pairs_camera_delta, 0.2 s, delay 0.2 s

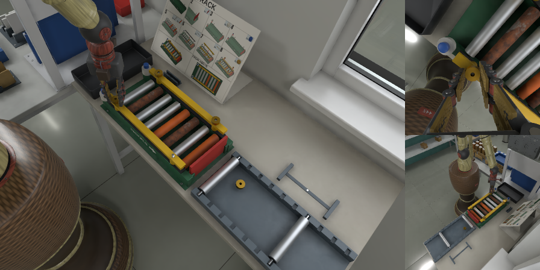R -292 -125 994, -6 55 83, 100 7 3, 27. Camera 1694, 6 -55 -84

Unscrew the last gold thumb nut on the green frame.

position x=+0 y=-1 z=-1 rotation rx=+3.4 ry=-30.2 rz=-46.4 grip=-8
